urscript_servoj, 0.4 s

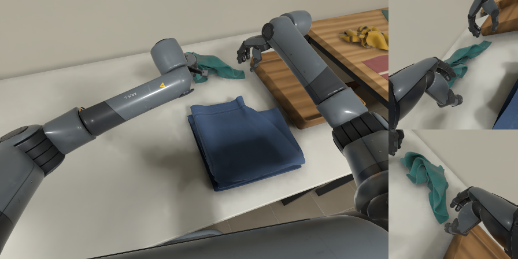R joints 38 44 -20 78 57 -65 -5, 709 -314 867, 2 2 -100, 92 38 3, 44, tips 17 17 123, 26 77 125, 6 78 125, -15 78 121. L joints 56 25 -61 91 26 -66 55, 639 -77 878, 11 -6 -99, -93 35 -13, 50, tips 17 -13 123, 27 -80 125, 6 -80 125, -16 -80 121. Torso joints 598. Base. Head -9 56. Camera 120 -11 1340, 55 -9 -83, -16 -99 0
servoj([0.6706, 0.7729, -0.3559, 1.3647, 0.9930, -1.1322, -0.0950]) # right
rq_move(138) # right
set_thumb([0.017, 0.017, 0.123]) # right
set_index([0.026, 0.077, 0.125]) # right
set_middle([0.006, 0.078, 0.125]) # right
set_ring([-0.015, 0.078, 0.121]) # right
servoj([0.9770, 0.4340, -1.0614, 1.5944, 0.4580, -1.1460, 0.9626]) # left
rq_move(122) # left
set_thumb([0.017, -0.013, 0.123]) # left
set_index([0.027, -0.080, 0.125]) # left
set_middle([0.006, -0.080, 0.125]) # left
set_ring([-0.016, -0.080, 0.121]) # left
set_torso([0.598])
set_base([0.000, 0.000, 0.0000])
set_head([-0.1566, 0.9788])

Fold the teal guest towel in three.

servoj([0.7127, 0.7210, -0.4080, 1.3237, 0.8053, -1.1412, 0.1744]) # right
rq_move(157) # right
set_thumb([0.016, 0.019, 0.124]) # right
set_index([0.026, 0.075, 0.125]) # right
set_middle([0.006, 0.075, 0.125]) # right
set_ring([-0.015, 0.076, 0.121]) # right
set_thumb([0.017, -0.014, 0.123]) # left
set_index([0.026, -0.080, 0.125]) # left
set_base([0.000, 0.000, -0.0001])
set_head([-0.1562, 0.9769])
